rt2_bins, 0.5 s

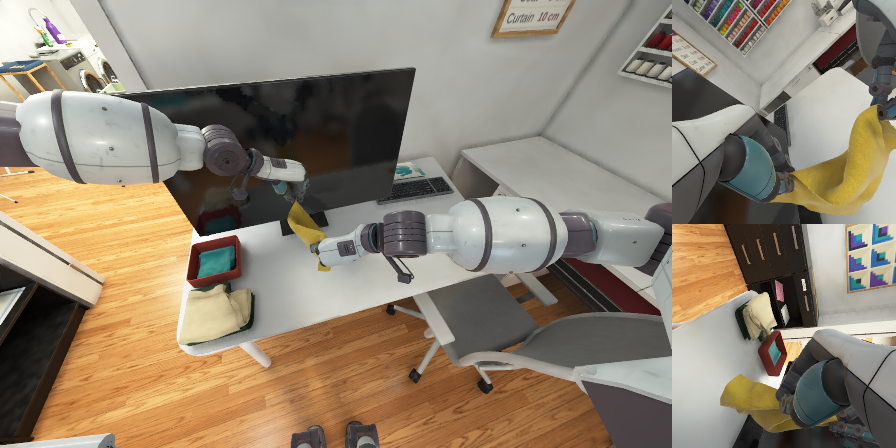R 480 -24 556, 68 14 -72, -22 98 -1, 0, tips 17 57 150, 26 66 153, 6 70 154. L 635 70 618, 25 -7 -97, -30 94 -14, 0, tips 21 -49 154, 29 -63 155, 9 -62 155. Base. Head -5 48. Camera 104 -7 1073, 67 -6 -74, -9 -100 0

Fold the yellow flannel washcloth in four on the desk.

0 122 142 110 133 112 123 255 128 128 128 128 128 128 128 128 128 124 134 138 156 113 109 255 128 128 128 128 128 128 128 128 128 128 128 128 128 128
